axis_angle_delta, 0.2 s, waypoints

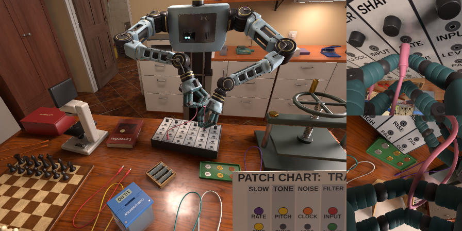R 515 41 973, 41 40 -82, -70 71 0, 0, tips 19 -3 109, 19 6 109, -19 4 110, -19 -5 109. L 471 59 855, 42 -42 -80, 61 79 -10, 4, tips 18 10 130, 19 -11 131, -19 -6 132, -19 4 132. Base. Camera 1206 58 1402, -82 -16 -56, -16 99 -5

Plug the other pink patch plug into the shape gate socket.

right position: 0.0 0.0 -0.6; rotation: -0.07 0.12 -0.99 0.9; thumb: 0.0 1.4 -1.3; index: 0.0 -1.9 -1.9; middle: 0.0 -2.0 -2.1; ring: 0.0 2.0 -2.1
left position: 0.0 0.1 -1.6; rotation: 0.77 0.47 0.43 0.1; gripper: 0.0; thumb: 0.0 -2.1 -1.1; index: 0.0 3.4 -2.3; middle: 0.0 3.5 -2.5; ring: 0.0 -3.6 -2.7
base: 0.0 0.0 0.0
